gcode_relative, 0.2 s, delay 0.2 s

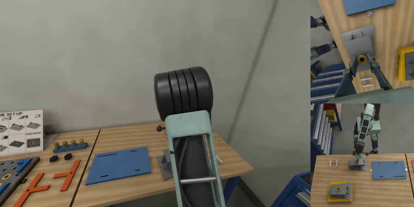R 470 -134 980, -1 -14 -99, 100 0 -1, 35. Base. Camera 9 112 1510, 88 -23 -41, -25 -97 0

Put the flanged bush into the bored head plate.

G91 G1 X-0.6 Y2.4 Z-2.0 A-0.6 B-0.4 C-2.0 S0.0
